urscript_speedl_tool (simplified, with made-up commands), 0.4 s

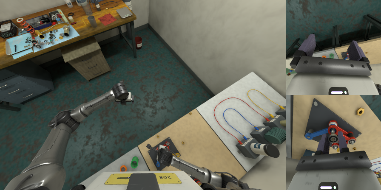R 130 824 -133, 0 100 0, 27 0 96, 28. L -124 661 215, 0 100 0, 100 0 1, 94. Base. Camera 927, 0 93 37, 100 0 0

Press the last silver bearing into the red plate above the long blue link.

right: speedl(in_tool([0.001, -0.001, 0.003, 0.00, 0.00, 0.00]), a=5)
right: rq_move(196)
left: speedl(in_tool([0.000, 0.000, 0.000, 0.00, 0.00, 0.00]), a=5)
left: rq_move(0)
set_base([0.000, 0.000, 0.000])
